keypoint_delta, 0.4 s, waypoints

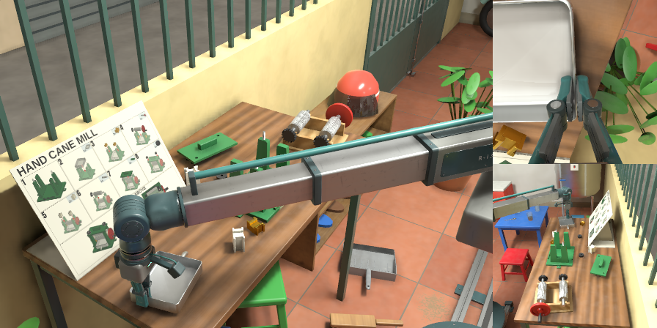R -228 853 757, -1 100 0, -31 -1 -95, 2. Camera 883, 0 55 84, 100 0 0

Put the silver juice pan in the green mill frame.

R549391610510500494498500511
